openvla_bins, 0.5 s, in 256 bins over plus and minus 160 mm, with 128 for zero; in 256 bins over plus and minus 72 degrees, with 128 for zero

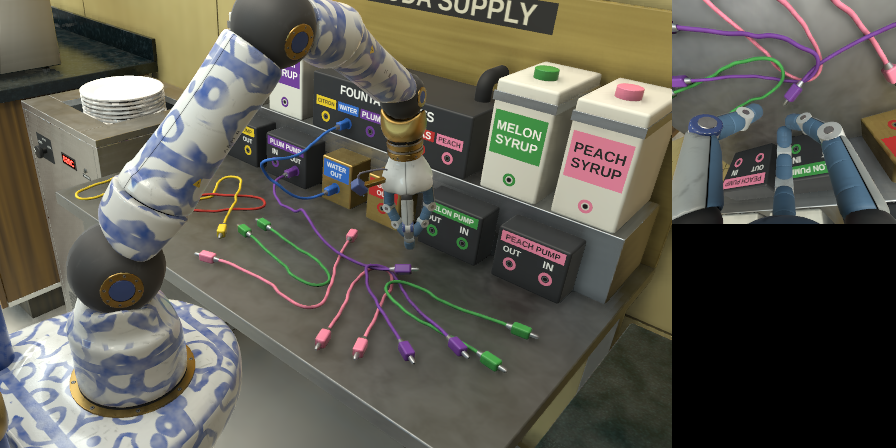R 132 12 1082, 11 86 51, 12 -52 85, 21, tips 0 -36 147, 8 5 147, -8 5 146. Base. Camera 648, 4 -87 -49

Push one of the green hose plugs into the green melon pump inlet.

117 137 153 122 154 104 37 128 128 128 128 128 128 128 128 128 128 128 128
